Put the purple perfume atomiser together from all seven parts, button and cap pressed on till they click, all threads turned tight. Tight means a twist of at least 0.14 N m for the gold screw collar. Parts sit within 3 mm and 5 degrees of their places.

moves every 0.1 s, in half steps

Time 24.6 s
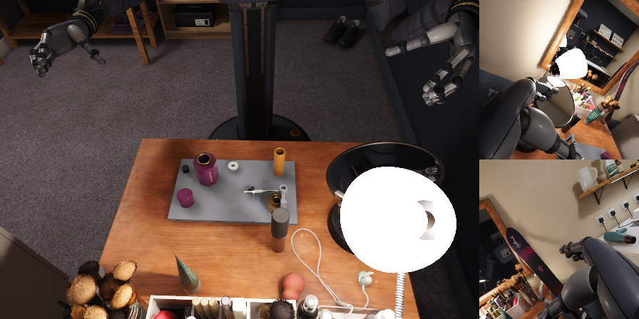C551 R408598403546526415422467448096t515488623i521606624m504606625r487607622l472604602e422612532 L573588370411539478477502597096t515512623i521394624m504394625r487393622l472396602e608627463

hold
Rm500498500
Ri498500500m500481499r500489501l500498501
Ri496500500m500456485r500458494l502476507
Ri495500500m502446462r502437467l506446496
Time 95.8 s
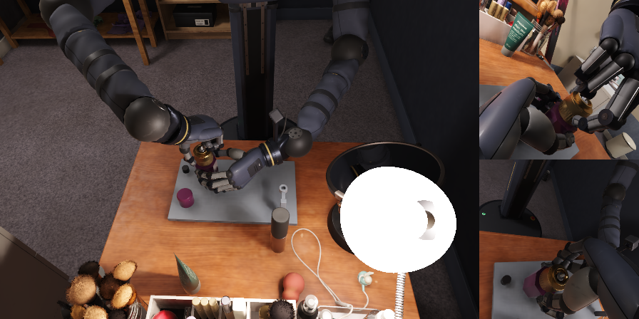C551 R475640371501600500555499583049t515515624i524578626m507578625r490540566l479539560e418574407 L476651370408523533534500594046t516485625i521424625m505424625r488424622l473429609e571628443

R500500500499414502500t500505500i500494500
R500500498499438502500t500505500i500494500m500495500
R498500499499466502500t500505500i500494500m500495500
Rt500504500i500498500m500495500
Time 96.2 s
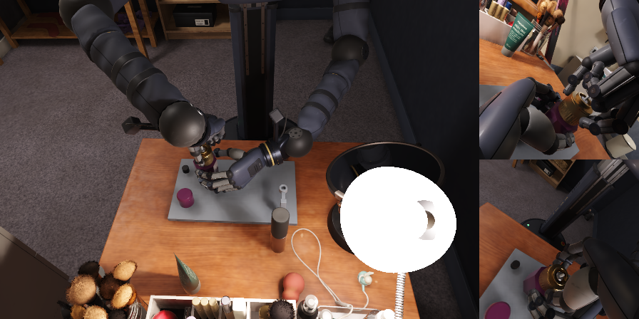C551 R475640371501600500510500600038t515520625i524573626m507573626r490540566l479539560e428572402 L476651370408523533534500594046t516485625i521424625m505424625r488424622l473429609e571628443

Rt500502499i500497499m500498499
Rt500509498i499494498m500496498r500501498l500500498
R500500500500504502500t501516496i499490497m499493497r500500497
R500500500500522500500t501518496i499490498m499491497r500500497l501500497
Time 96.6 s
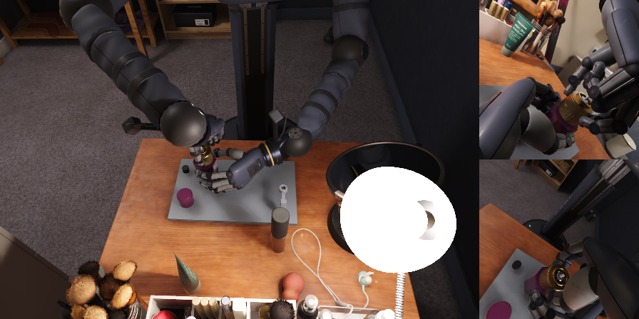C551 R475640371500600500511500599035t515521624i524571625m506572625r490540564l478539558e428572402 L476651370408523533534500594046t516485625i521424625m505424625r488424622l473429609e571628443

R500498500500546500500t501518496i499490498r500500497e470498511
R498498500500574500500t502518496r500500497l501501498
R498500500500594500500r500500497l500500498
R498500500500604500500r500500497l500500498e416500546
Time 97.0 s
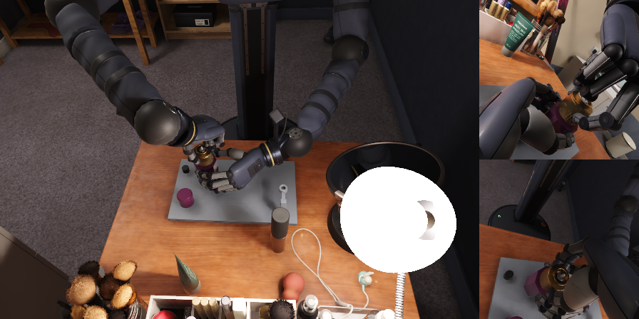C551 R475640371499600500558500581034t514522624i524571625m506571625r490540561l479540555e418573407 L476651370408522533534500594046t516485625i521424625m505424625r488424622l473429609e571628443

R500498500498606499500
R500498500498606499500r500501497l500501498e419488556
R500500500500604498500
R500498500500594498500
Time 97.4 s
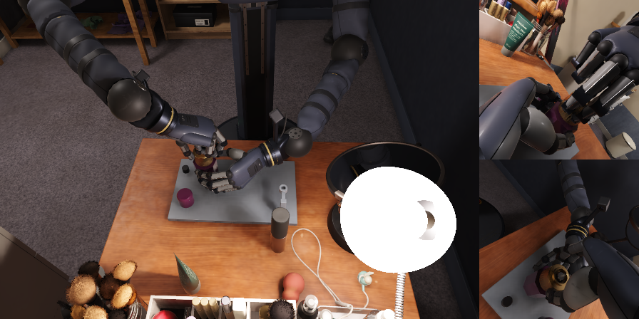C551 R475640371500600501599500515034t515522624i524571625m506571625r490541558l479541553e400570419 L476651370408523533534500594046t516485625i521424625m505424625r488424622l473429609e571628443

R500498500498584500500r499501499l500501498e462462531
R500500500498574500500e482434510
R500500500500562498500
R500498500500554498500t503518496i498490498r500502499e497460503
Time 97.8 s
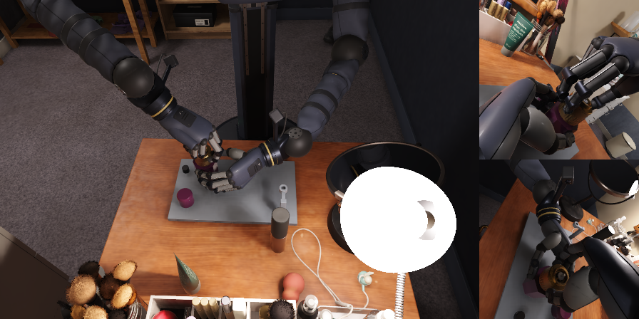C551 R475640371500600500591500460034t515522624i524571625m506571625r490542557l478542551e395560423 L476651370408522533534500594046t516485625i521424625m505424625r488424622l473429609e571628443

R500498500500550500500
R500500500500550500500
R500500500500554500500
R500500500500560500500
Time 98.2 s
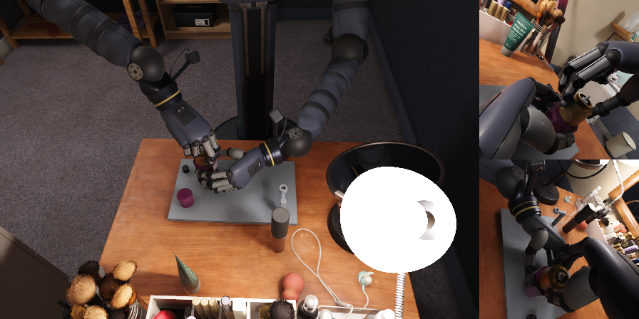C551 R475640371500600500569500428034t516522624i523571625m506571625r490543556l478542551e394559424 L476651370408523533534500594046t516485625i521424625m505424625r488424622l473429609e571628443

R500500498500562500500
R500498498500574500500e515532486
R502498500500592500500
R501500498498604500500t501518496i499489498m501492498e551530453
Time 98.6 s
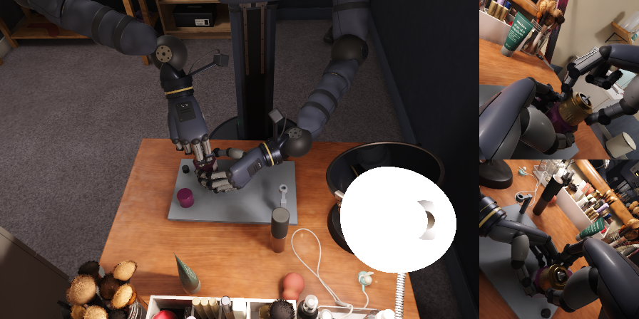C551 R475640371500600501519501402034t516522624i523571625m506571625r490543556l478542551e397567421 L476651370408523533534500594046t516485625i521424625m505424625r488424622l473429609e571628443

R501500498498606500500
R502498500500606500500e576528445
R500500500500606500500
R500500500500592502500
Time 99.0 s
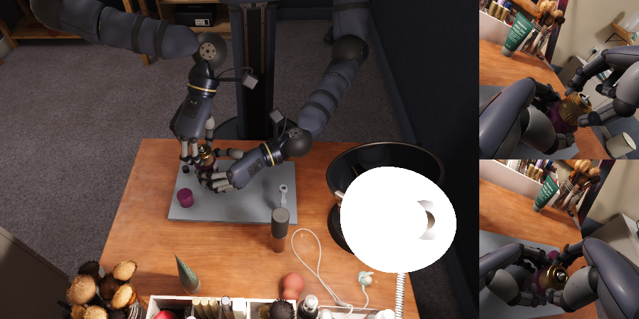C551 R475640371501600499442500418034t515521624i524571626m507571625r490543556l478542551e413573410 L476651370408523533534500594046t516485625i521424625m505424625r488424622l473429609e571628443

R500498500500570502500t502517496i499491497e557518472
R500498500500546502500t501508499i499495499m500496499 Lt500467492m500510498
R500498500500526502500t500499500i500501500m500501500
R500500500500514500500t500499500i500502500m500502500
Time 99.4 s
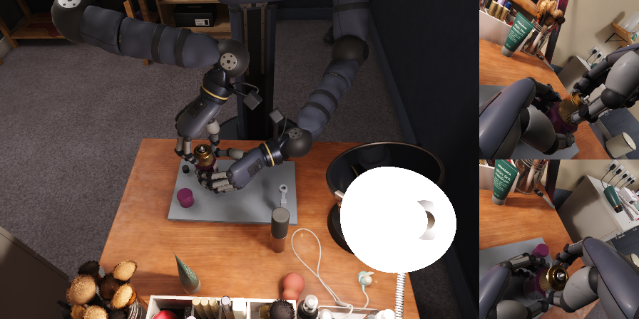C551 R475640371500600499416500446036t514520624i524571626m507572625r490543556l478542551e421577406 L476651370408522533534500594046t515485625i521424625m504424626r488424622l473429609e571628443

R500500500500510500500t501498500i500503500m500503500e507496496
R500500500500494500500t501497500i500504500m500504500e499478496
R500500500500468500500t501495500i500506500m500505500r500498502l500499502e482470502
R500500502500436500500r500497504l500499503
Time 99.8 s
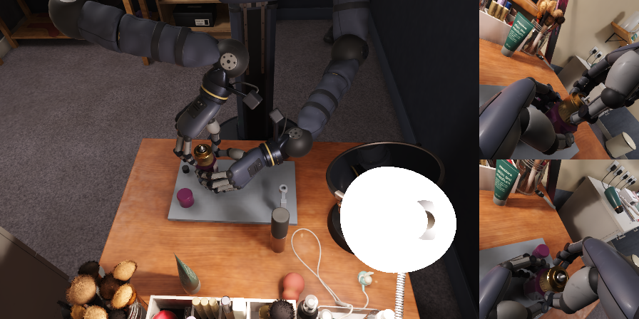C551 R475640370500600499420500440045t515516624i524576626m507576625r490543556l478541551e420573406 L476651370408522533534500594046t515485625i521424625m504424626r488424622l473429609e571628443

R499500502500410500500t500499500r500498507l501498506
R498498500500396500500l500500504
R500498500500392500500r500499503l500500502
R500500502500392500500r500500502l500500502
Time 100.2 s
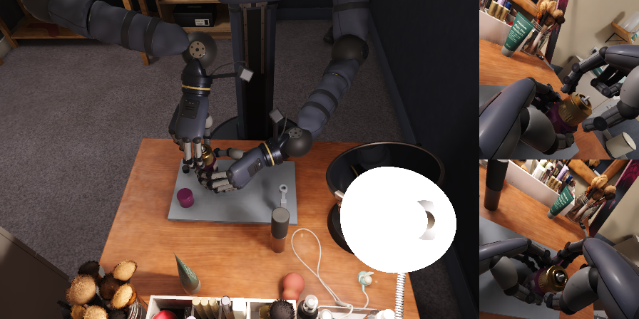C551 R475640370500600500482500402048t515515624i524578625m507578625r490540563l478540556e404568415 L476651370408523533534500594046t515485625i521424625m504424626r488424622l473429609e571628443

R500500502500392500500r500500502e437470554
R500500500500402498500r500500502
R500498500500418498500r500500502l501500501e476464522
R500500500500428500500
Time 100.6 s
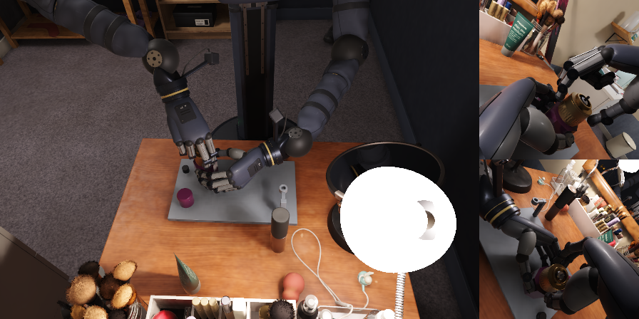C551 R475641371500600500552500415048t515515624i524579625m507578625r490540565l478540558e395561423 L476651370408523533534500594046t515485625i521424625m504424626r488424622l473429609e571628443

R500498498500438498500l500500501
R500498498501448498500l500499501 Lt502467492
R500498498500454500500
R500500498498454500500e505502495
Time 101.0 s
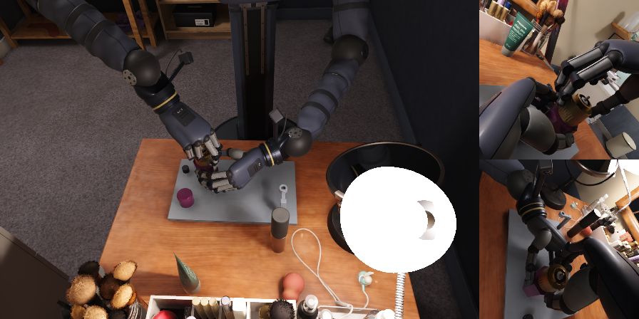C551 R475640371500600500582500443048t515515624i524579625m507578625r490540566l478539559e396553422 L476651370408523533534500594046t515485625i521424625m504424626r488424622l473429609e571628443

R500500500500454500500e495534503
R500500502500448500500e495558503 Le502500500
R500500502500436500500e504572499
R500500502500428500500e516568490
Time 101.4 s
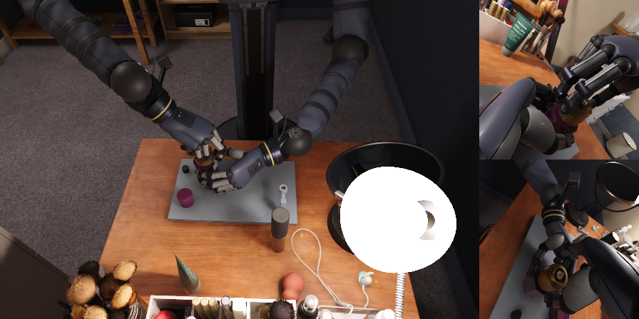C551 R475640370500600500598500481048t515515624i524579625m507578625r490540566l478539560e396564422 L476651370408523533534500594046t515485625i521424625m504424626r488424622l473429609e571628443

R500500502500416500500
R500500500500402500500
R502500500500394500500
R502500500500392500500
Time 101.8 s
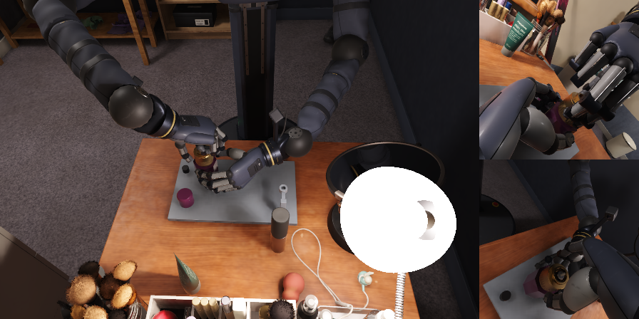C551 R475640371500600500591500540048t515515624i524579625m507578625r490540566l478539560e407573414 L476651370408523533534500594046t515485625i521424625m504424626r488424622l473429609e571628443

R500500500499392502500e588498445
R500500500499394502500t500502500i500498500m499498500e587486451
R500498498499408502500t500505500i500495500m499495500
R500500498499430502500t500505500i500495500m500495500e557486472
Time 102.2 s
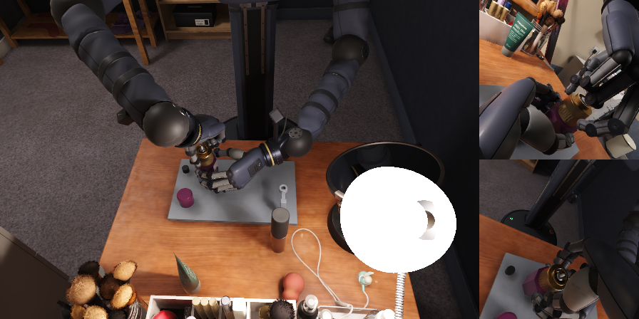C551 R475640371501600500528499596044t515517624i524576626m506576625r490540566l478539560e425572404 L476651370408523533534500594046t515485625i521424625m504424626r488424622l473429609e571628443

R498500499499458502500t500505500i500494500m500495500
Rt500504500i500494500m500495500
R498500500500514502500t500504500i500499500m500499500
R500500500500540502500t500505499i499497499m500497499r500500499
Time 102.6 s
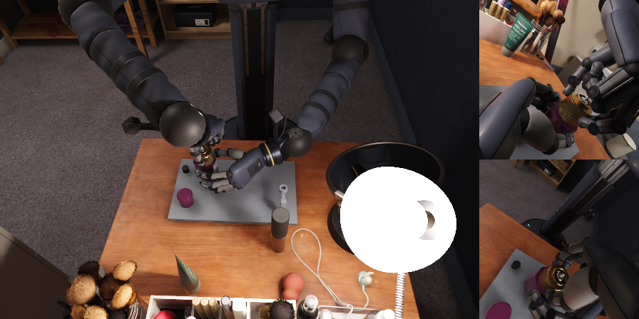C551 R475640371500600500514500599037t514520625i524572626m506572626r490540566l478539560e428571402 L476651370408523533534500594046t515485625i521424625m504424626r488424622l473429609e571628443

R500500500498568500500t502512498i499494499m500494498r500500497l501501498
R498500500498594500500t503518496i498490498m500490497e426502534
R498500500500606500500r500500497l501500497
R498500500500608498500t502519496i499489498m500489497r500500497l500500498e412494553
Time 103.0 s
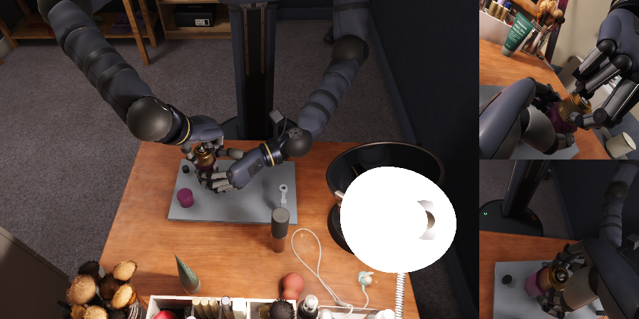C551 R475640371499600500571500570035t515522624i524572626m506572625r490540563l479539557e414572409 L476651370408523533534500594046t515485625i521424625m504424626r488424622l473429609e571628443

R500500500500610498500r500500497l500500498
R500500500500610500500r500500497l500500498
R500500500500596498500r500500497l501501498e442476549
R498500500498580499500e462464531
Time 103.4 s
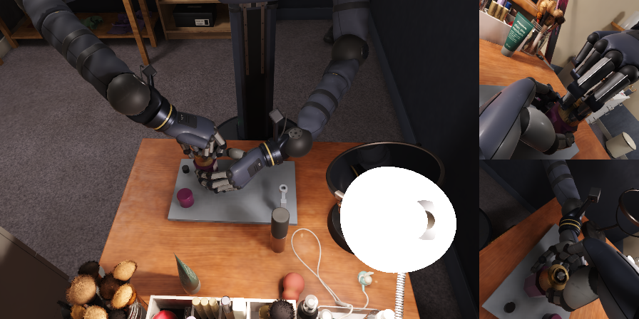C551 R475640371500600501600500499034t515522624i525571626m506571625r490540560l479540554e398568421 L476651370408523533534500594046t515485625i521424625m504424626r488424622l473429609e571628443

R498500499498570500500r500501497l500501498
R500500500500564500500
R500500500500558500500
R500500502500556498500t502516496i498491498m499491497r500501499l500501498e492496510
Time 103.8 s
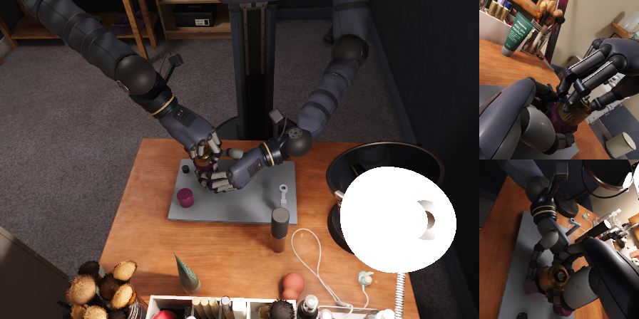C551 R475640371500600500588500452034t515522624i525571626m506571625r490541557l479541552e394562424 L476651370408522533534500594046t515485625i521424625m504424626r488424622l473429609e571628443

R500500502500554498500e489522515
R500500500500560500500r499501499e490546517
R500500500500572502500r499502499e499566513
R500500498500580500500t503519495i498490497m500490497e510574506
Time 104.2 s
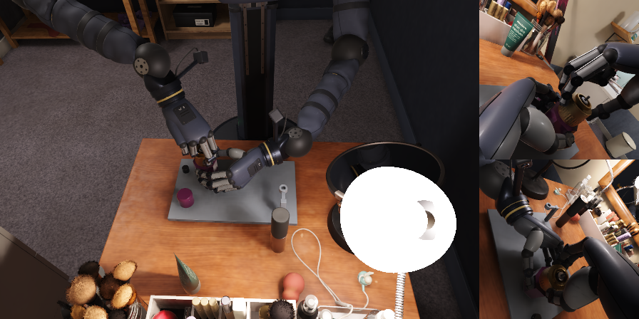C551 R475641371500600501556500417034t515522624i524571626m506571625r490542556l478542551e392571427 L476651370408523533534500594046t515485625i521424625m504424626r488424622l473429609e571628443

R500500498498574499500
R500500498498560500500
R501498498500550500500t503517496i499491498m500492497
R501500498500548500500t504519496i499491498m500491497
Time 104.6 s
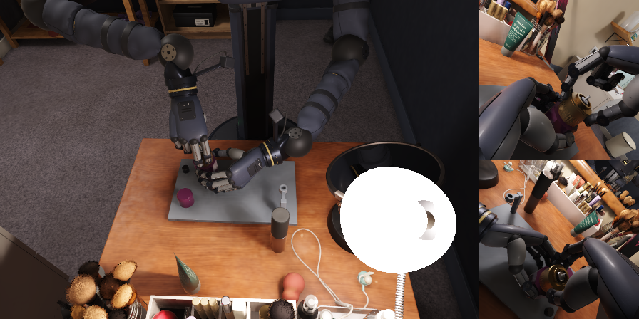C551 R475641371501600500512500401034t513521624i524570625m506571625r490543556l478542551e397580425 L476651370408523533534500594046t515485625i521424625m504424626r488424622l473429609e571628442

R500500500500548500500
R500500500500548502500
R500500500500550502500t507520495e535516473
R500500500500548500500 Lt503468492m500511497
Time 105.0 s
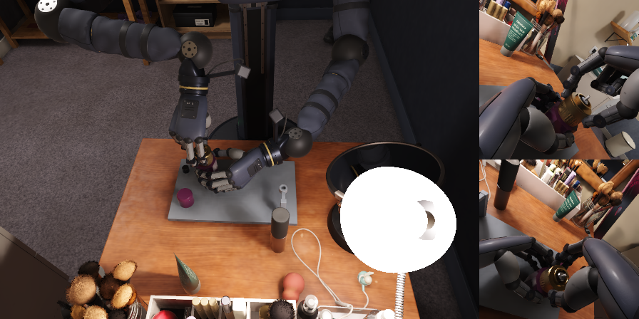C551 R475641371501600500476500403034t510521624i525570625m506571625r490543556l478542551e404584420 L476651370409523533534500594046t515485625i521424625m504424626r488424622l473429609e571628442

R500500500500532500500t510520496
R498500500500514502500
Rt512520496i497491498
hold
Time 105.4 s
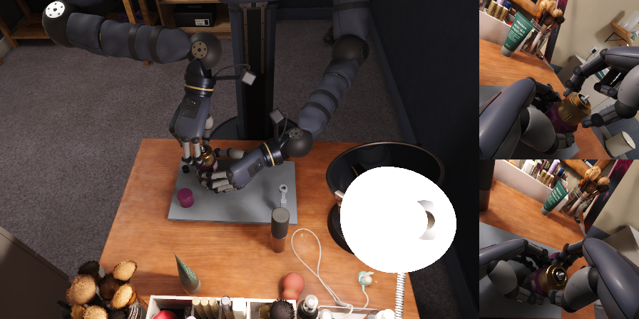C551 R475641371500600500462500407033t511522624i524571625m506570625r490543556l478542551e407585418 L476651370408523533534500594046t515485625i521424625m504424626r488424622l473429609e571628442

Rt512521495i497489498m500491497
R502500500500512500500t512524494i498488497m500490497
R502500500500526500500i498487497
R502500500500532500500t512524494
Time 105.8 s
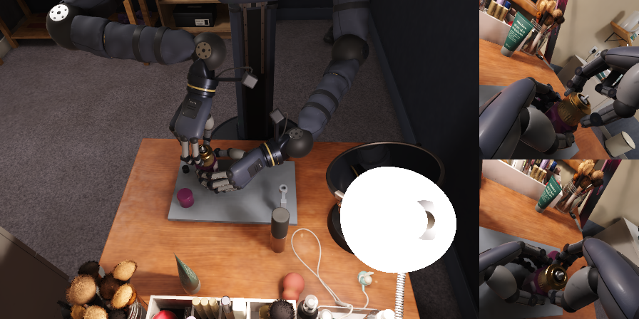C551 R475641371500600500452500412033t510522624i525571625m507569625r490543556l478542551e409586417 L476651370409522534534500594046t515485625i521424625m504424626r488424622l473429609e571628442

R502500500500532500500t514524494m499491497
R502500500500524500500
Rm499494498
hold
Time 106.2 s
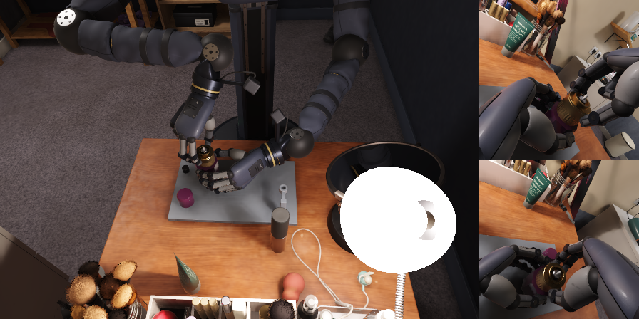C551 R475640371500600500441500419030t511523624i525571626m505566624r490543556l478542551e412588415 L476651370408522533534500594046t516485625i521424625m504424626r488424622l473429609e571628442

Rt515523493i497486496
hold
R503502497500512500500e510498491
R503502497500526498500
R503500497500532498500
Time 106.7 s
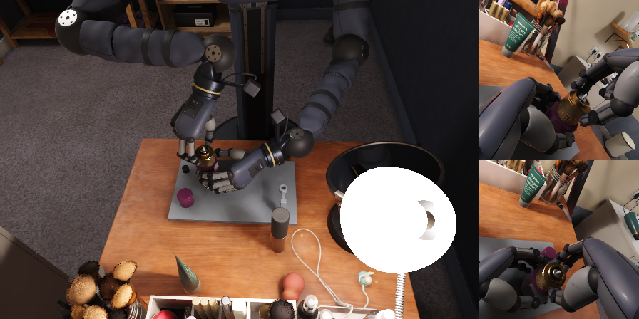C551 R475640371500600500434500425030t511524623i524572625m505566624r490543556l478542551e414589414 L476651370408522533534500594046t516484624i521424625m504424626r488424622l473429609e571628442

R504500499500534500500
R503502497498524500500t515521494i498484496m500499500 Lt500469492i499520495r500506498
hold
hold
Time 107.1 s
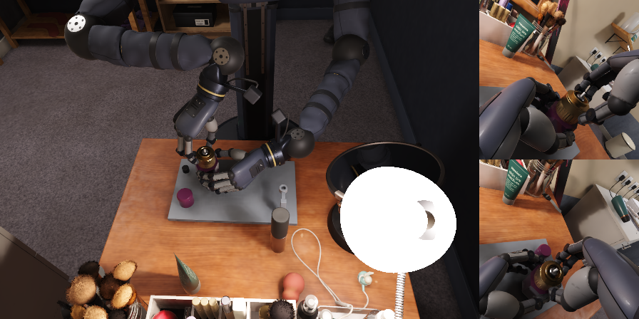C551 R475640371500600500423500436026t512527623i524572625m505563623r490543556l478542551e418591413 L477651369408522533534500594046t517483624i520423625m504423626r487423622l473429609e571628442

R503502495500502500500
Ri497483495 Lt499470493
hold
R503502497500512498500e510494491
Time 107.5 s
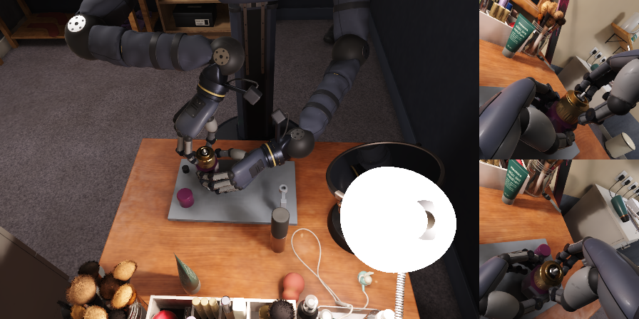C551 R475640371500600500423500436026t512527623i524572625m505563623r490543556l478542551e418591413 L477651369408522533534500594046t517483624i520423625m504423626r487423621l473429609e571628442

R503502497500526498500e521486483
R505502495500532500500t514518495i498485497m501497499e526490481
R504502493500532500500e526482480 Lt498471493m501513496
R504504493498522500500
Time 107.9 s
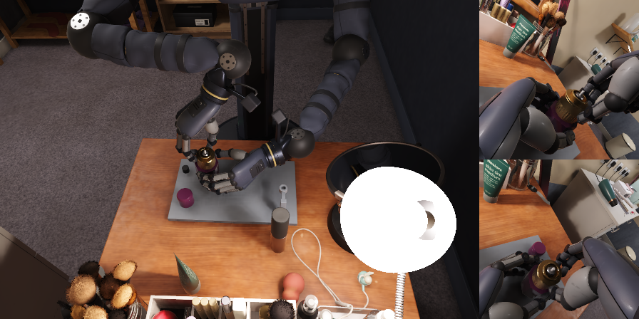C551 R475640372500600501412500453020t513529623i522569625m506561623r490543556l478542551e422587409 L477651369408522533533500594046t518482624i520421625m504422626r487423621l473429609e571627442

R503504493498510499500t513519495i499484496m500496499 Lt496472493i500523495r501506499
hold
R503504493t504518495i500486497m500496499
R500500498500500500500t504519494i500485496 Lt494473493m501514496
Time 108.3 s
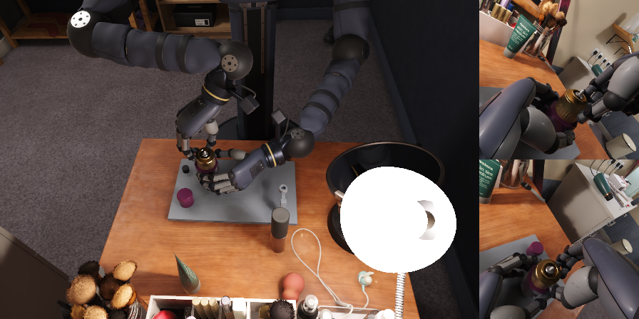C551 R475640372500600500410500457017t513531623i522568625m506557622r490543556l478542551e422587409 L477651369408522532533499594046t518482624i520421625m504422626r487423621l473429609e571627442

Rt505519494i500484496m500498500
hold
R503500497t506517495i499484496m500498500
R500500500500500500500
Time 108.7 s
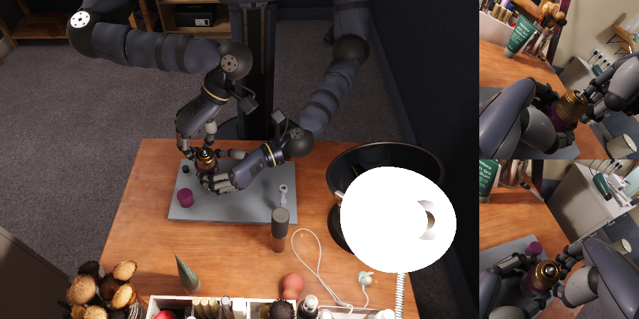C551 R474640372500600500410500457012t510534622i523568626m506554622r490543556l478542551e422587409 L477651369408522532533500595046t517483624i520422625m504423626r487423621l473429609e571628442

Rt507518495i499483496m500498500 Lt493472493i501522496
hold
Rt507518494i498482495m500498499
Rt507517494m500497499
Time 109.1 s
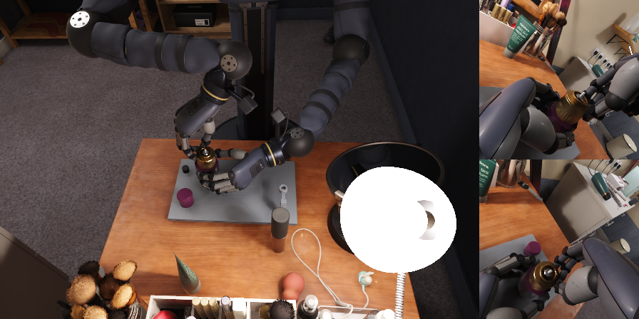C551 R473640372499600501410500457002t509540621i524563626m506553622r490543556l478542551e422587409 L477650369408522532533499595046t516484624i521423625m504423626r488424621l473429609e571628442

hold
Rt508514495i498485495
Rt508509497i498489497m500501500r500500501l500500501
Rt507492502i500503500m500514503r500498504l501499503
Rt506474503i501518500m501523504r500497508l501498507
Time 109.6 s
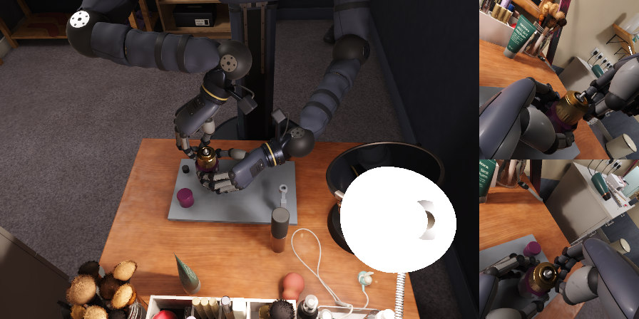C551 R473640372499600501410500457005t508539621i524563626m506556623r490542557l478541552e422587409 L477650369408522532533499594046t516484625i521423625m504423626r488424621l473429609e572628442

Rt506470503i501521500m500528503r500499505l500498505
Rt509470502i500517500r500500502l500499502 Lt495469492i500519496m501512496
Rt509481499i499507499r500500502l500500502
Rt502495499
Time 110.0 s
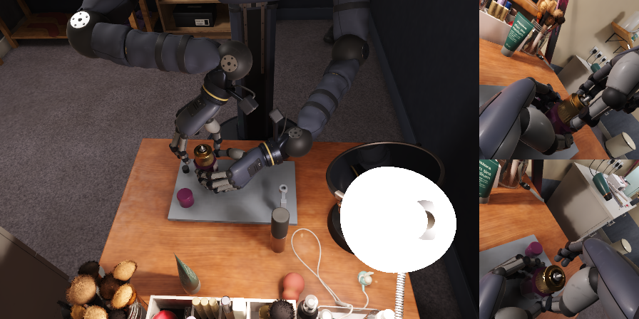C551 R474640372500600500410500457063t516506624i524584626m507584626r490541563l478539557e422587409 L476651370408522533534499594046t513486625i521425625m505424625r488424621l473429609e571628442

Rt499503500r500500502 Lt499467491m500511497r500504499
Rr500500502l501500501
hold
Rl500500501
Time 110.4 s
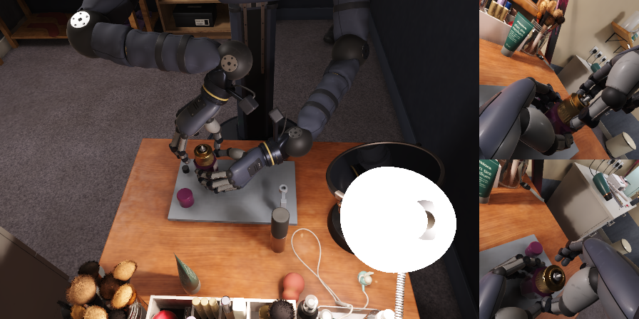C551 R474640372500600500410500457061t515508624i524584625m507584626r490541566l478539559e422587409 L476651370408523533534500594046t513485624i521425625m504424625r488424621l473429609e571628442

hold
Rt500501500i500499500m500499499
R503502497500496500500 Lt500467492
R506504492500488500500t500510500i500495500m500495499r500500499l501500499e499488496
R508502490498480500500t500504500m500496500r500499500l501500500e492474494
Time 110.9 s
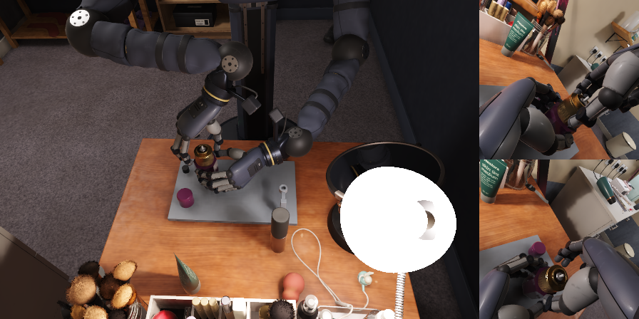C551 R475641371500600500413500451052t515514624i524581625m506581625r490541565l479539559e422586409 L476651370408523533534500594046t513485624i521425625m504424625r488424621l473429609e571628442

R505500495498472500500t500510499i500494500m500495500r500500499e485472497
R504500499500468500500t501521496i499488499m500489498r500500497l500500498
R504500499500464498500t499499500i500501500m500500501r500500501l500500501 Lt501467492r500504500
R501500498500464500500t499493501i500504500
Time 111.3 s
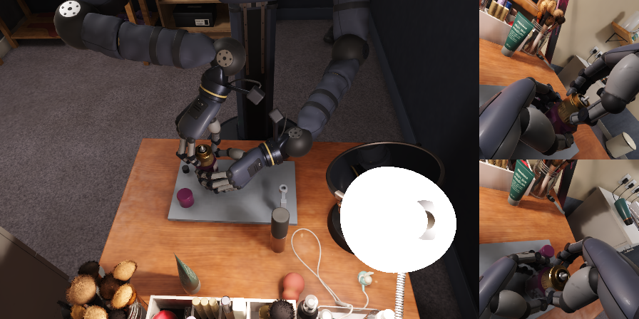C551 R476641370500600500428500431041t516519624i523576625m506576625r490540565l479539559e418582409 L476651370408523533534500594046t514485624i521425625m504424625r488424621l473429609e571628442

R501500496500468500500t499491501m500505501r500500502l500500501
R503500497500474500500t500496500m500502500
R504500499500482500500t500499500
R502500500500490500500t500501500
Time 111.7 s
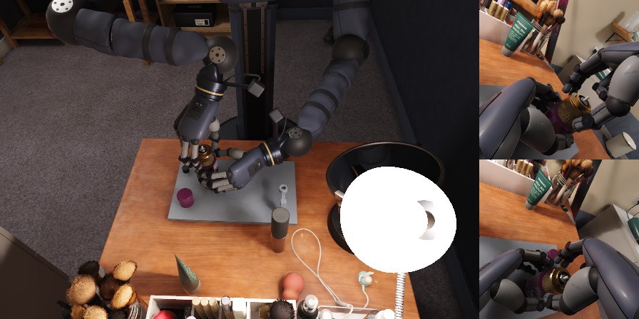C551 R476641370500600500441500419051t515514624i523579625m507580625r490540566l478539559e415580411 L476651370408523533534500594046t514485624i521425625m504424625r488424621l473429609e571628442

hold
hold
Rt500505500i500496500m500495500
Lt502467492
Rt500505500i500495500m500495500
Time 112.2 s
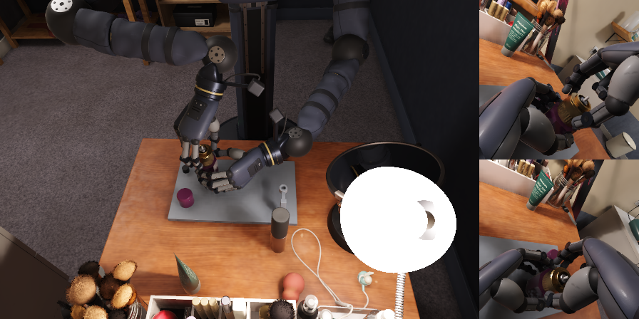C551 R477641370500600500442500419043t515518624i523576625m506576625r490540566l478539559e414580411 L476651370408523533534500594046t514485624i521425625m504424625r488424621l473429609e571628443

Rt500504500i500496500m500495500
Rt500504500i500496500m500495500
Rt500499500i500496500m500498500
Ri500496501m500500499
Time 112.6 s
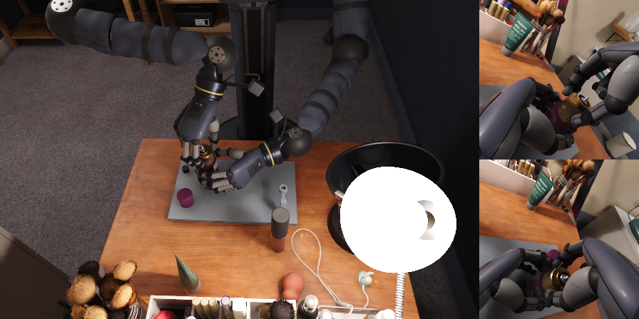C551 R477641370500600500442500419038t515519625i523571625m507573626r490540566l478539559e414580411 L476651370408523533534500594046t514486624i521425625m504424625r488424621l473429609e571628443

Ri500496501
Ri500495500
Ri500493499
Rt500502500i500498499
Rt501512498i499494498m500495499r500500498l501500499
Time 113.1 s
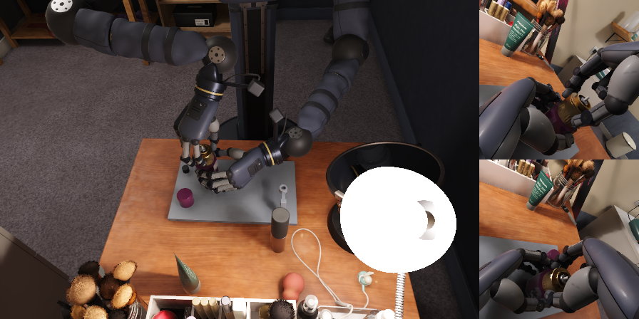C551 R477641370500600500442500419036t515519624i524566625m506573625r490540566l478539559e414580411 L476651370408523533534500594046t514486624i521425625m504424625r488424621l473429609e571628443

Rt501518497i499492498m500493499r500500497l501500497
Rt501516497i499491498m500493498r500500497 Lt503467492
Rt501518496i499489497m499492498r500500497l501500497
Rt501521495i498488497m499490497r500500497
